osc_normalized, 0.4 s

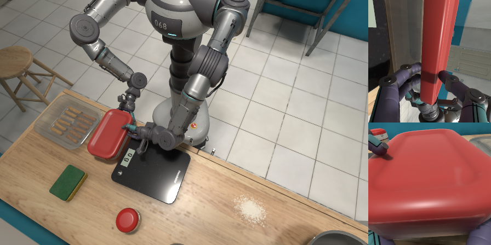R 429 -36 25, 95 11 -29, 12 -99 0, 76, tips 0 -46 96, 8 42 97, -8 41 97. L 442 14 61, 12 -93 -35, 4 -35 94, 17, tips 0 15 95, 8 -13 97, -8 -13 97. Camera 601 305 657, -40 -20 -89, -44 90 0

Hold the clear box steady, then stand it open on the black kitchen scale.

[0.004, 0.001, -0.010, 0.000, 0.000, 0.000, 0.13, 0.000, 0.183, -0.002, 0.000, -0.132, -0.001, 0.000, -0.115, -0.001, 0.008, 0.009, 0.001, 0.134, 0.008, 0.001, 0.34, 0.000, 0.021, 0.005, 0.000, -0.026, -0.004, 0.000, -0.023, -0.004]
